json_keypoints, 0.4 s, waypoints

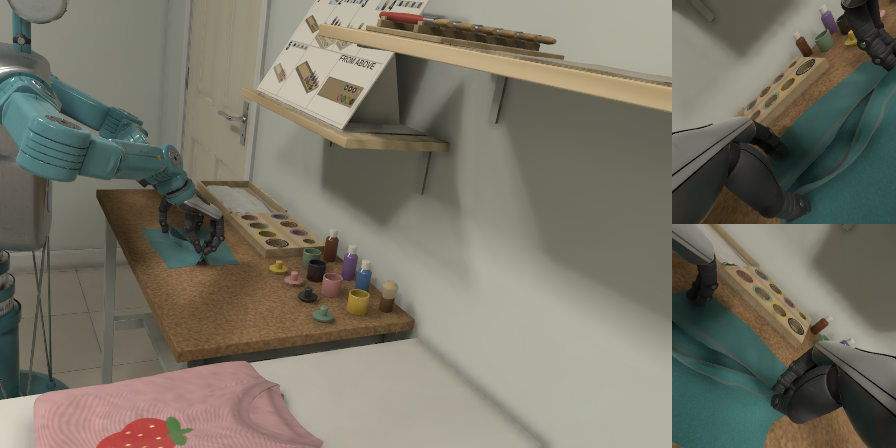R 427 -362 35, -1 0 -100, 100 0 -1, 0, tips 15 43 122, 21 55 125, 4 56 124. L 432 -178 17, 5 -1 -100, -100 1 -5, 62, tips 15 -11 125, 21 -88 125, 4 -88 125. Base. Camera 4 -1597 563, 50 81 -32, 87 -48 15
{"right": {"points": [428.3, -361.9, 155.0, 417.5, -361.9, 35.1, 437.5, -362.0, 35.0], "thumb": [15.2, 42.6, 122.3], "index": [21.0, 54.9, 124.9], "middle": [4.4, 55.6, 124.2]}, "left": {"points": [426.2, -177.2, 136.4, 391.1, -177.6, 14.5, 473.3, -178.0, 18.6], "thumb": [14.8, -10.8, 124.8], "index": [20.9, -88.0, 125.3], "middle": [3.9, -88.2, 125.2]}, "base": [0.0, 0.0, 0.000]}

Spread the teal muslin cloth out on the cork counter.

{"right": {"points": [428.1, -362.0, 155.2, 417.3, -362.1, 35.3, 437.3, -362.2, 35.1], "thumb": [16.9, 51.5, 119.1], "index": [20.2, 45.8, 122.0], "middle": [4.5, 53.7, 122.6]}, "left": {"points": [418.2, -179.5, 133.5, 366.5, -179.4, 10.6, 482.4, -180.2, 16.6], "thumb": [15.7, 21.0, 119.5], "index": [20.9, -99.6, 125.3], "middle": [3.9, -100.5, 125.2]}, "base": [-0.1, 0.0, 0.000]}
